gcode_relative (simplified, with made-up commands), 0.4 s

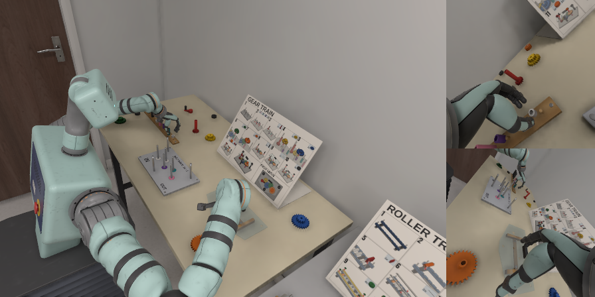R 435 -299 127, 0 0 -100, 57 82 0, 81, tips 13 -10 103, 18 89 104, 3 90 105. L 555 306 45, 0 0 -100, -99 -11 0, 28, tips 12 -19 104, 20 -60 105, 5 -59 105. Base. Camera 58 -768 807, 49 65 -59, 82 -56 7

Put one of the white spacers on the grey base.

T2 G91 G1 X0.2 Y-0.9 Z-20.2 A0.0 B0.0 C0.0 S14.9
T2 M100 (thumb) 0.0 -5.4 0.0
T2 M100 (index) 0.0 6.1 -0.3
T2 M100 (middle) 0.0 7.7 0.1
